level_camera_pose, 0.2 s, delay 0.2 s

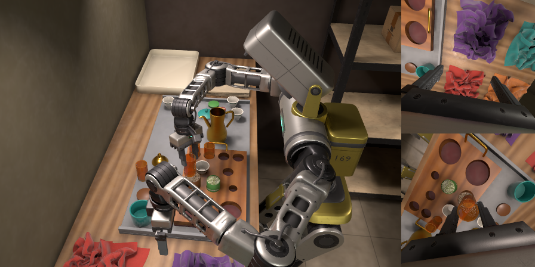R -40 877 895, 10 99 -12, -74 -1 -67, 43. L -89 811 554, 0 100 0, -10 0 -99, 110. Base. Camera 1063, 0 65 76, 100 0 0
R490719474510599488426499433043 L478703388500600500490500401110 B500500500

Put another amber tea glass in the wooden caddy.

R506716494512599491443500418037
